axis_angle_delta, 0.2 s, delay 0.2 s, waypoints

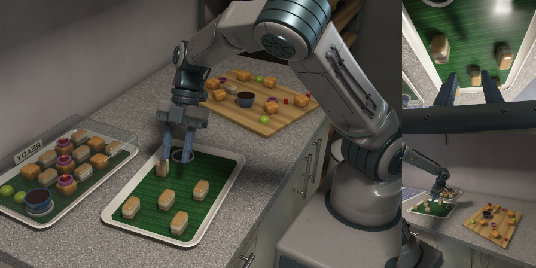R 449 179 86, -11 46 -88, -98 -22 0, 37. Camera -81 850 682, 48 -70 -53, -82 -57 0

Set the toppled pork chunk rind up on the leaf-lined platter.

position: 4.1 -0.6 -0.6; rotation: 0.97 0.22 0.03 15.3
